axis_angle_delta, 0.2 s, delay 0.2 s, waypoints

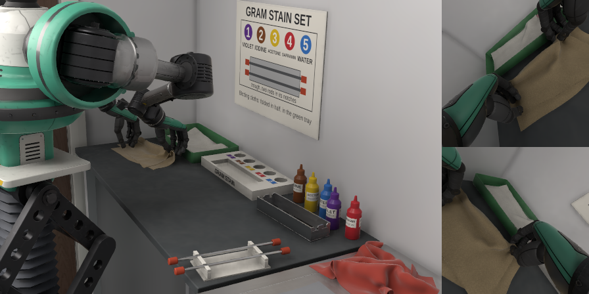R 521 121 878, 14 -2 -99, 99 10 14, 0, tips 18 49 120, 24 60 125, 4 53 124, -12 52 122, -27 54 109. L 503 307 867, -1 0 -100, -95 30 1, 12, tips 15 -33 125, 21 -60 126, 4 -60 125, -13 -61 122, -28 -63 109. Base. Camera -574 -1107 1422, 70 65 -31, 69 -73 1

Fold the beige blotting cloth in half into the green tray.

right position: 0.0 0.1 -0.1; thumb: 0.1 2.1 -1.2; index: -0.4 -1.9 -0.8; middle: 0.0 -0.5 -0.3; ring: 0.0 0.0 0.0; little: -0.1 0.1 0.0
left position: 0.0 0.0 -0.1; gripper: 1.2; thumb: 0.0 0.0 0.0; index: 0.0 0.0 0.0; middle: 0.0 -0.1 0.0; ring: 0.0 0.0 0.0; little: 0.0 -0.1 0.0
base: 0.0 0.0 0.0
